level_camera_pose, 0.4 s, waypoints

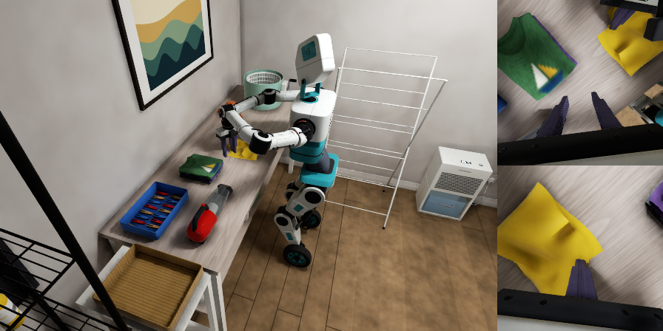R -108 1095 1546, 3 100 1, -95 3 -31, 0. L -108 959 1316, 0 100 1, 80 0 60, 52. Base. Camera 1111, 0 62 78, 100 0 0
R473774637503600501405503469000 L473740579500600501580500560052 B500500500

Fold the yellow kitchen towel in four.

R474765639504600502405504469007 L473742586
